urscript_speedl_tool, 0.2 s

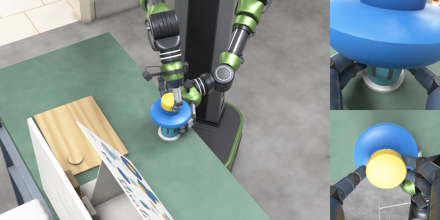R 45 1101 1113, 0 100 0, -35 0 94, 50, tips 0 -33 145, 12 33 147, -12 34 147. L 49 1211 1121, -47 23 -85, -88 0 48, 49, tips 0 34 145, 12 -33 146, -12 -32 146. Base. Camera 2145, 2 72 70, 100 -3 0

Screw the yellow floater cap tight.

speedl(in_tool([0.002, 0.003, 0.002, 0.00, 0.00, 0.00]), a=5) # right
rq_move(184) # right
set_thumb([0.000, -0.011, 0.000]) # right
set_index([0.000, 0.010, -0.001]) # right
set_middle([0.000, 0.005, 0.000]) # right
speedl(in_tool([0.000, 0.000, 0.000, 0.00, 0.00, 0.00]), a=5) # left
rq_move(186) # left
set_thumb([0.000, 0.000, 0.000]) # left
set_index([0.000, 0.000, 0.000]) # left
set_middle([0.000, 0.000, 0.000]) # left
set_base([0.000, 0.000, 0.00])
